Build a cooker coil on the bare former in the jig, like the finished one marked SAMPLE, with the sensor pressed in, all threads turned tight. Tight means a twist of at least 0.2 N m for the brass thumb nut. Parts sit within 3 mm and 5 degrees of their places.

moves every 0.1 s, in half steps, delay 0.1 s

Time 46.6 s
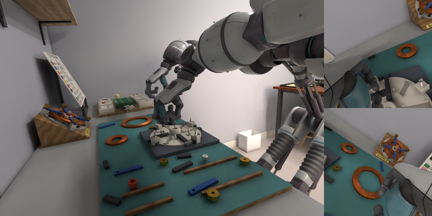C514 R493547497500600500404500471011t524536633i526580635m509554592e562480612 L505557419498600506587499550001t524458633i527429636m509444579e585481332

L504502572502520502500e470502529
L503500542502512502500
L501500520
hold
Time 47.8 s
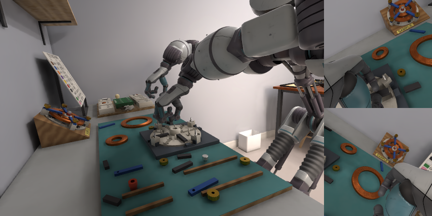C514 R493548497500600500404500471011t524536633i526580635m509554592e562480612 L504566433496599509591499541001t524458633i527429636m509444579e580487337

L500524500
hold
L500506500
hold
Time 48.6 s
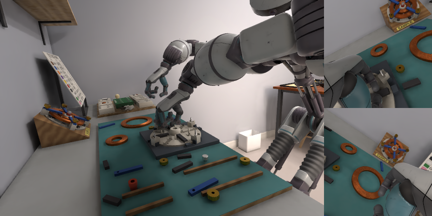C514 R493547497500600500404500471011t524536633i526580635m509554592e562480612 L504569433497600508591500542001t524458634i527430635m509444579e578488338

L498496500489492494500
L498502500
L500508502496498499500
L500508500
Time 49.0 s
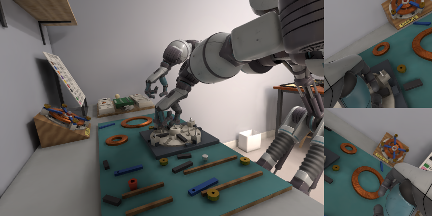C514 R493547498500600500404500471011t524536633i526580635m509554592e562480612 L504569433499600503589500546001t524458634i527430635m509444579e576487341

hold
hold
L500504500500504500500
L500500500500510500500
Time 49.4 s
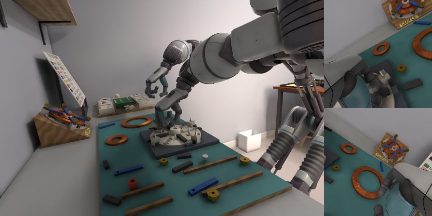C514 R493547498500600500404500471011t524536633i526580635m509554592e562480612 L504569433499600502589500545001t524459634i527430635m509444579e576487341

L500498500500516500500
L500498500500518500500e512490488
L500498500500518500500
L500498500498518500500
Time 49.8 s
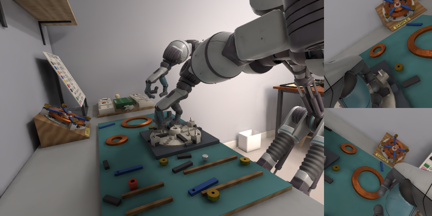C514 R493547498500600500404500471011t524536633i526580635m509554592e562480612 L504568433499600502594500534001t524458634i527430635m509444579e578485339

L500504500
L500508500500504500500
L500508500
hold
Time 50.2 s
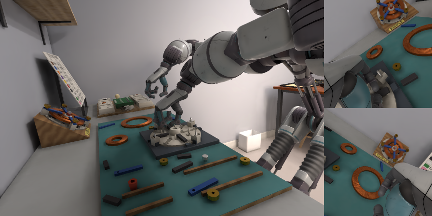C514 R493547498500600500404500471011t524536633i526580635m509554592e562480612 L504569433499600501596501529001t525458634i527430635m509444579e579486338

hold
L500504500502504500500
L500500500504508499500
L502498500506512501500
L502498500506514501500
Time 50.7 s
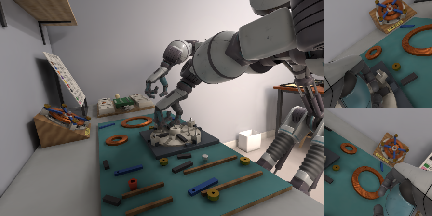C514 R493548498500600500404500471011t524536633i526580635m509554592e562480612 L504569433499600503597500526001t525458634i527430635m509444579e580486336

L502502500506510501500
L500508500
L500508500
L500508500
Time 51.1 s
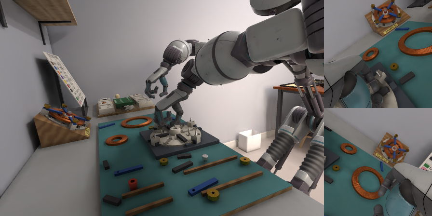C514 R493547497500600500404500471011t524536633i526580635m509554592e562480612 L504569433499600506598500520001t525458634i527430635m509444579e582488334

hold
hold
L500504500500498498500
L500500500502494498500
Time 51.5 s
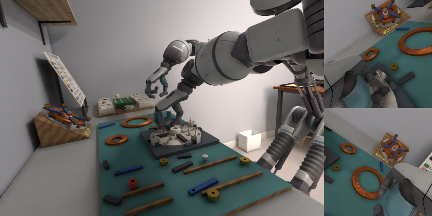C514 R493547498500600500404500471011t524536633i526580635m509554592e562480612 L504569433499600506598500521001t525458634i527429635m509444579e582488334

L500498500501492496500
L502496500501492496500
L502500502e495490507
L502504502e497494505
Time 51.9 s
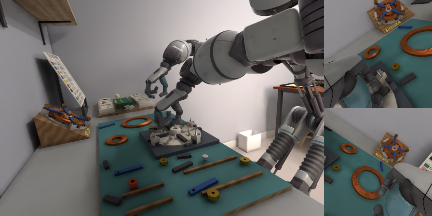C514 R493547498500600500404500471011t524536633i526580635m509554592e562480612 L504568433501600507597497526001t525458634i527429635m509444579e581487335

L500504500
L500504500
hold
hold
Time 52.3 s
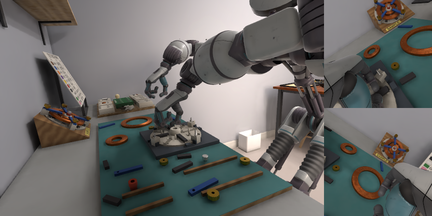C514 R493547498500600500404500471011t524536633i526580635m509554592e562480612 L504569433501600507597497526001t525458634i527429635m509444579e581487335

R501500484496500499500e491506493 Lt500493496i501504498
R504502463489500498500e482512487 Lt500498499i500502499
R507506434479500497500e473524482 Lt500501500i500499500
R508510414467502497500 L500496500
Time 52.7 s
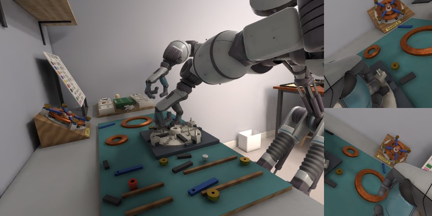C514 R493548490501600493404499471011t524536633i526580635m509554592e559483610 L504569433501600507597497526001t525458634i527429635m509444579e581487335

R511520405461502496500 L500478500t500502500
R512530411461502496500 L497458494500498498500t500502500i500497500m500501502
R510536438471500497500 L486444462498490498500t499505500i499493500m500501507
R505536467482500499500 L473442425494482499500t499505500i499492500m500502509e527460481
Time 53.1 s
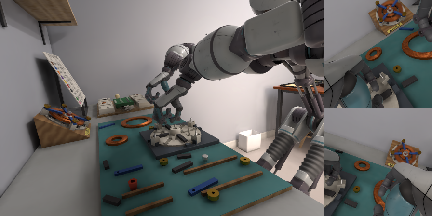C514 R495553471503595469404494473011t524536633i526580635m509554592e553487606 L503562430502600506596497528005t525461634i527426635m509445582e583483334

R502522488 L464462394489476498500t499503499m500501509e529470479
R501510496 L458482379487472496500m500500507e525478482
R500502498498500500500e502498502 L454500372487466494500e512492490
L452500370485464494500e507494495
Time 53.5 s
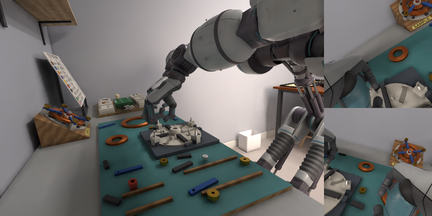C514 R496556469503594466404493473011t524536633i526580635m509554592e552489605 L495557406504600499588497547010t524464633i526420635m509446592e588479330

L452500372485462492500m500500501e497494505
L453504374484460490500e489498510
L451502374484460490500e484498515
L450500372486462490500e479498520
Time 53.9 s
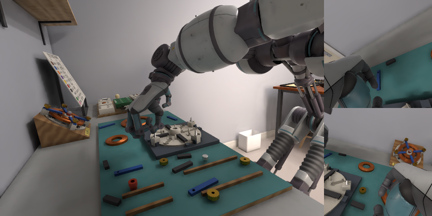C514 R495556469503594465404493473011t524536633i526580635m509554592e552488605 L485556379511599492571497570011t524464633i526420635m509446592e587478331

L452502370486464490500e477506520
L450502370488466492500e473510523
L451500374488470492500e470510527
L456504382490476491500e474516525
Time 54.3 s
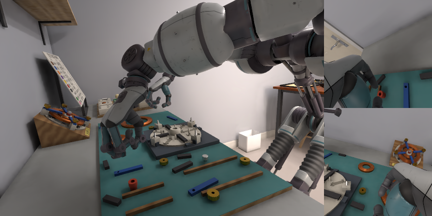C514 R495556469503594465404493473011t524536633i526580635m509554592e552488605 L475556352521597489552498585011t524464633i526420635m509446592e582480336

L465502409493484495500e479512520
L475498437494490499500
L489500469
hold
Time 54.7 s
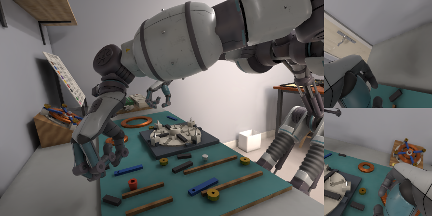C514 R495556469503594465404493473011t524536633i526580635m509554592e552488605 L470557338525596488544499590011t524464633i526420635m509446592e579482339

hold
hold
L496516503500500500500
L492534503
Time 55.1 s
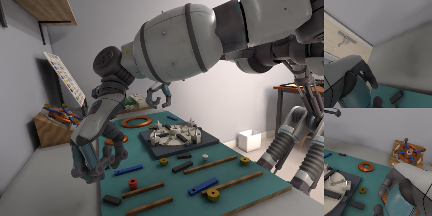C514 R495556469503594465404493473011t524536633i526580635m509554592e552488605 L470557338525596488544500590011t524464633i526420635m509446592e578482339

L488560504500498500500
L487572504500496500500e479536518
L490566504
L496550503
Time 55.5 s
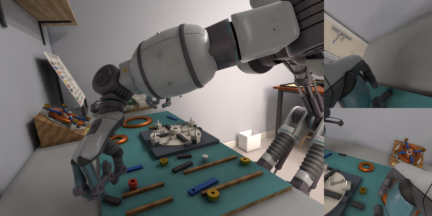C514 R495556469503594465404493473011t524536633i526580635m509554592e552488605 L468571339526596488543499590011t524464633i526420635m509446592e575489342

L500530500
L502522500
L500512500
hold
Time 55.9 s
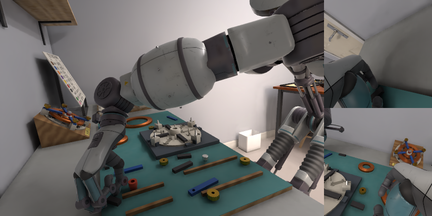C514 R496556469503594465404493473011t524536633i526580635m509554592e552488605 L468575338525596488543500590010t524464633i526420635m509446592e574492342

hold
L502502500t500497500i500503500
L502500498t500495500i500504500
hold
Li500504500
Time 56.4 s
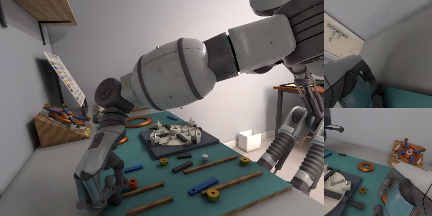C514 R495556469503594465404493473011t524536633i526580635m509554592e552488605 L468575338525596488543500590005t524460633i526423635m509446592e575492342

Lt500498500i500504500
Li501504500
Lt500497500i501504500
Lt500501500i500501500
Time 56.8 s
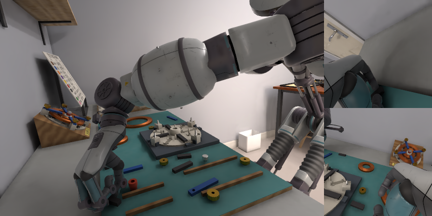C514 R495556469503594465404493473011t524536633i526580635m509554592e552488605 L468575338525596488543500590001t524458633i527427635m509446592e575492342

Lt500498499i500502499m500500498
L500498502500502500500t501496497i501504497m500501496
L500480502500506500500t501494497i501505497
L503456506500512500500t501493498i501506498m500500496e516466487
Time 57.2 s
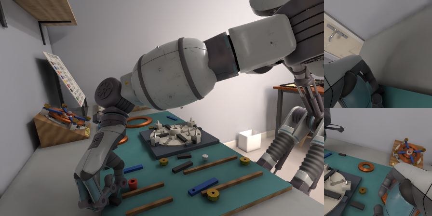C514 R495556469503594465404493473011t524536633i526580635m509554592e552488605 L468574339525596488545500590000t525458632i527428634m509447589e575491341

L508432523500532500500m500500496
L514422546500554500500m500500496
L521436567500570500500i501507497m500500496e561450449
L527458579502576500500m500500496e561466449
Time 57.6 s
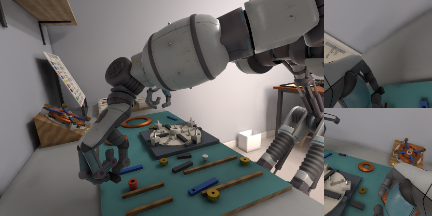C514 R495556469503594465404493473011t524536633i526580635m509554592e552488605 L470560347519596479572501569000t524457633i527428635m509446584e584481334

L528480585502580500500e559480452
L526492583502580500500m500500497e554492457
L525500579502582500500e552500459
L525502577504582499500m500499498e550504461
